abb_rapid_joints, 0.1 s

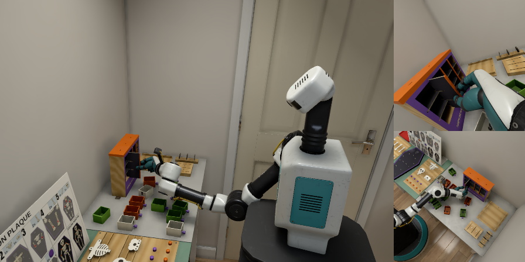R joints 32 -6 72 -56 -44 126, 703 -259 138, 91 10 -41, 13 -99 4, 0, tips 15 39 124, 24 52 125, 6 52 125, -10 43 56, -22 42 51. Torso joints 315. Base. Camera 134 800 831, 25 -89 -39, -96 -29 5
MoveAbsJ [32.0,-5.8,71.8,-56.0,-44.2,126.2], vmax, fine, tool0;
g_MoveTo 0.0;
Set_thumb [14.9,39.0,123.7];
Set_index [23.5,52.3,125.3];
Set_middle [6.5,52.5,125.0];
Set_ring [-9.8,43.3,55.7];
Set_little [-21.9,41.7,50.9];
Set_torso [314.8];
Set_base [0.0,0.0,0.0];

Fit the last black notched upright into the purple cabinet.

MoveAbsJ [32.5,-6.2,70.8,-57.9,-44.9,128.1], vmax, fine, tool0;
Set_thumb [16.0,50.1,119.9];
Set_index [21.7,46.5,123.0];
Set_middle [5.5,46.2,122.1];
Set_ring [-9.9,43.6,55.5];
Set_little [-21.5,41.7,50.9];
